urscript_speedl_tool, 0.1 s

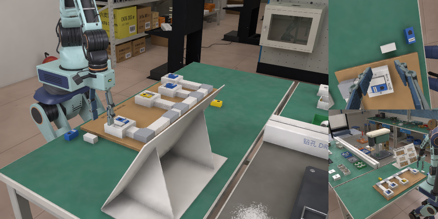R -217 520 975, 0 100 0, -86 0 51, 64. Base. Camera 613, 1 45 89, 100 -2 0

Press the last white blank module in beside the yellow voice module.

speedl(in_tool([0.106, 0.076, 0.044, 0.00, 0.00, 0.00]), a=5)
rq_move(137)
set_base([0.000, 0.000, 0.00])
